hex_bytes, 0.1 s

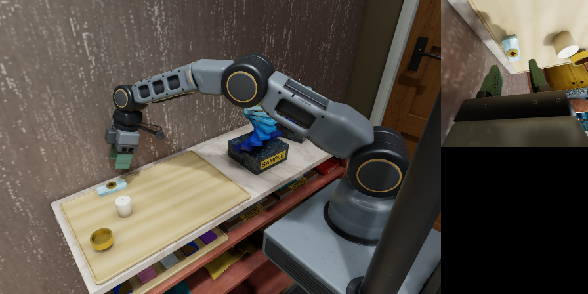R -296 478 703, -29 94 -18, 52 -1 -86, 50. Base. Camera 581, 0 53 85, 100 1 0

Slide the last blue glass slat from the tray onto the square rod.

7F67F885A7FC8007F876E800800800
